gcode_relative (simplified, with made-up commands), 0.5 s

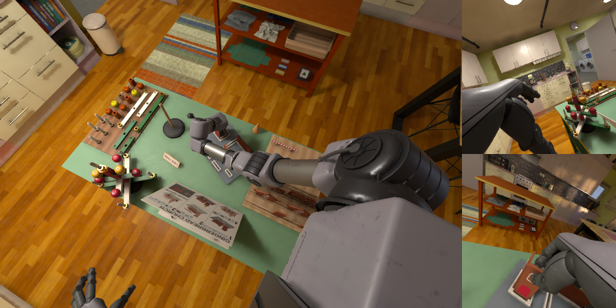R 507 -427 149, 18 -12 -98, -28 -96 6, 1, tips 15 37 124, 21 54 126, 5 53 125, -12 42 56, -28 40 51. L 394 238 394, 50 -28 -82, -87 -9 -49, 96, tips 15 12 123, 26 -105 124, 5 -106 125, -16 -106 122, -40 -102 103. Base. Head -59 69. Camera 189 -48 1001, 19 -31 -93, -85 -52 0

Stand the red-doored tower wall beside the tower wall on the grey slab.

T1 G91 G1 X0.4 Y0.1 Z-8.3 A0.0 B0.0 C0.0 S0.0
